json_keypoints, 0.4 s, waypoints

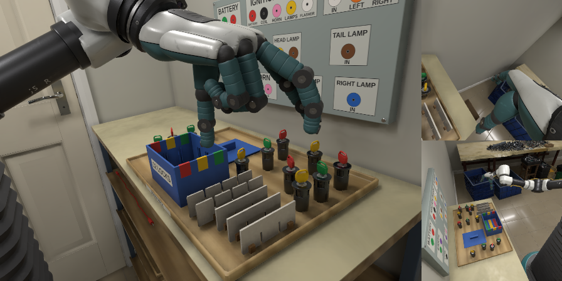R 487 -625 1073, 17 -20 -97, 49 -84 25, 96, tips 15 -12 123, 24 105 124, 6 106 125, -10 40 67, -22 39 60. Base. Camera 318 -825 1163, 47 81 -35, 84 -54 -11
{"arm": {"points": [466.5, -601.4, 1188.9, 458.5, -576.5, 1058.2, 514.8, -673.5, 1087.7], "thumb": [15.0, -12.3, 123.0], "index": [23.7, 105.4, 124.3], "middle": [6.1, 106.3, 125.3], "ring": [-10.2, 39.8, 66.6], "little": [-21.6, 38.8, 60.2]}, "base": [0.0, 0.0, 0.000]}

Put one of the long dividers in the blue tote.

{"arm": {"points": [504.6, -561.6, 1160.4, 492.4, -523.1, 1033.4, 538.7, -628.1, 1050.0], "thumb": [14.9, -12.0, 123.1], "middle": [5.4, 106.3, 125.3], "ring": [-10.4, 39.9, 67.0], "little": [-21.4, 38.7, 60.4]}, "base": [0.0, -0.2, 0.000]}
